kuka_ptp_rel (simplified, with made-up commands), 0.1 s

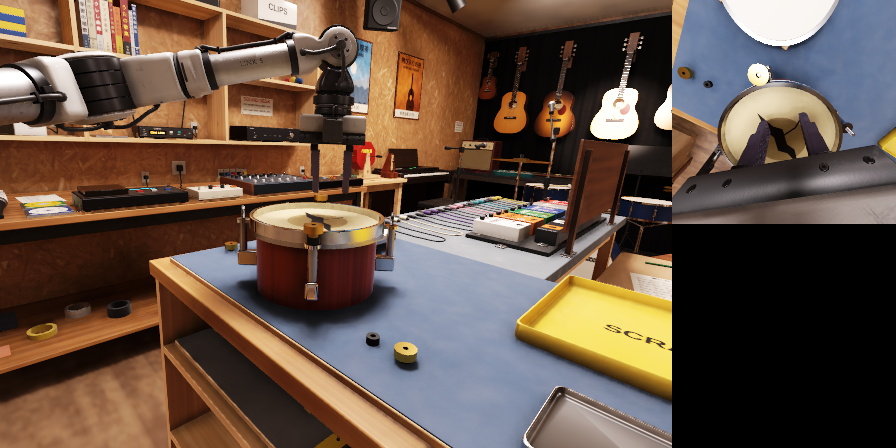R joints -39 99 79 70 -95 -103 101, 851 32 175, 0 -1 -100, 72 -69 1, 42. Torso joints 585. Base. Camera 402 -427 263, 69 68 -24, 71 -70 5

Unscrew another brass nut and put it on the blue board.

PTP_REL {A1 0.27, A2 0.00, A3 0.20, A4 -2.92, A5 0.84, A6 0.10, A7 11.92}
